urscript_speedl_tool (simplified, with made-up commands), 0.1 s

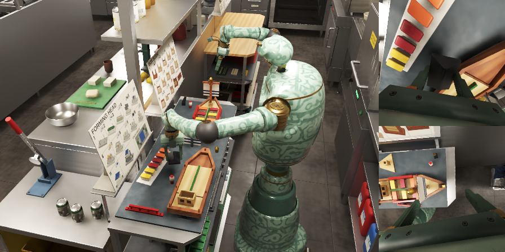R 151 903 1970, -26 97 2, 8 0 100, 110. L -97 1101 1329, 4 98 -18, 100 -3 7, 57. Base. Camera 2081, -1 57 82, 100 2 0

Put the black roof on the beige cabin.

right: speedl(in_tool([0.000, 0.000, 0.000, 0.00, 0.00, 0.00]), a=5)
right: rq_move(0)
left: speedl(in_tool([-0.233, -0.008, -0.041, -0.21, -0.01, -1.17]), a=5)
left: rq_move(146)
set_base([0.000, 0.000, 0.00])
